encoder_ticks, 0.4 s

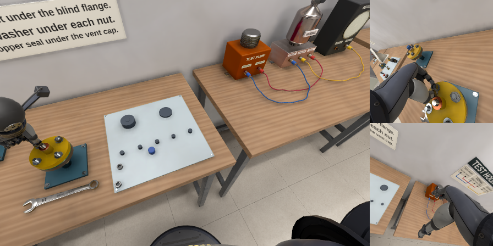R joints 132 59 -86 101 -86 98 -138, 478 -292 509, 0 0 -100, 100 0 0, 96, tips 15 -12 123, 21 106 124, 4 106 125, -13 107 122, -28 104 102. L joints 83 71 -95 116 47 -92 108, 486 412 133, 0 0 -100, -50 -87 0, 6, tips 15 -31 124, 16 -60 125, 7 -45 63, -10 -43 56, -22 -42 51. Torso joints 745. Camera 124 -13 603, 60 -10 -79, -17 -99 0
3547,2722,1073,3197,1070,3161,480,96,15,-12,123,21,106,124,4,106,125,-13,107,122,-28,104,102,2987,2860,971,3368,2584,1006,3274,6,15,-31,124,16,-60,125,7,-45,63,-10,-43,56,-22,-42,51,745

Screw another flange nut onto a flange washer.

3548,2721,1073,3198,1070,3161,481,96,15,-12,123,21,106,124,4,106,125,-13,107,122,-28,104,102,2979,2922,971,3396,2560,1138,3114,0,17,-45,120,18,-48,121,7,-45,63,-10,-43,56,-21,-42,50,745
